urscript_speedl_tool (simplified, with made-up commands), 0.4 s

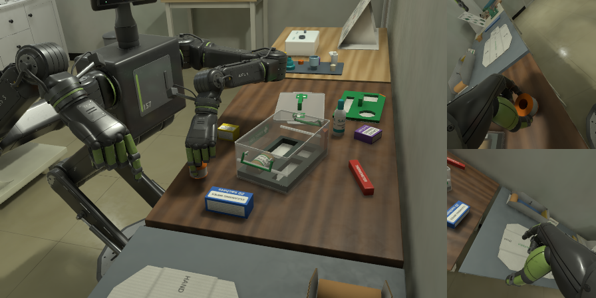R -223 396 654, 0 100 1, 86 0 -51, 58, tips 15 -4 124, 16 96 125, 6 44 74, -10 40 67, -21 39 60. L -103 576 945, 0 100 0, 25 1 97, 27, tips 15 -18 125, 15 -75 125, 6 -44 69, -10 -40 61, -21 -40 55. Base. Camera 1396, -3 49 87, 100 6 0

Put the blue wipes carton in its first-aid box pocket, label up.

right: speedl(in_tool([0.155, 0.070, 0.073, 0.07, -0.09, -1.09]), a=5)
right: rq_move(133)
right: set_thumb([0.000, 0.016, 0.001])
right: set_index([0.000, -0.014, 0.002])
right: set_middle([0.000, 0.000, 0.000])
right: set_ring([0.000, 0.000, 0.000])
right: set_little([0.000, 0.000, 0.000])
left: speedl(in_tool([-0.013, 0.129, -0.151, 0.00, 0.00, -0.21]), a=5)
left: rq_move(224)
left: set_thumb([0.000, 0.000, 0.000])
left: set_index([0.000, 0.000, 0.000])
left: set_middle([0.000, 0.000, -0.011])
left: set_ring([0.000, -0.002, -0.010])
left: set_little([-0.001, -0.003, -0.006])
set_base([0.000, 0.000, 0.000])
